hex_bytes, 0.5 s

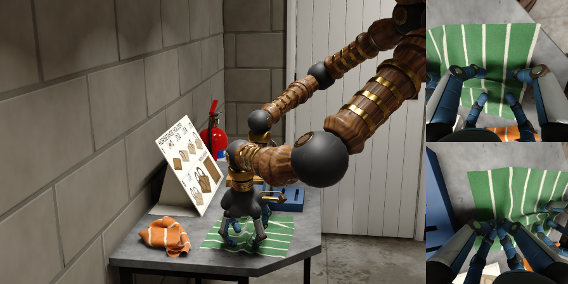R 126 636 1536, -7 97 -25, -86 -19 -48, 5, tips 0 -12 180, 11 -1 182, -2 13 182, -13 2 181. L 82 655 1367, 6 97 25, 51 18 -84, 69, tips 0 44 178, 45 0 179, 0 -45 179, -44 -1 179. Base. Camera 682, -1 26 97, 100 3 0

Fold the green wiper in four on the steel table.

800800800800800800FFF8008008008008008008008008008008008007DF81E808800800800B0D8007BC80F7BB8038007FE83E8008517FB803800800800
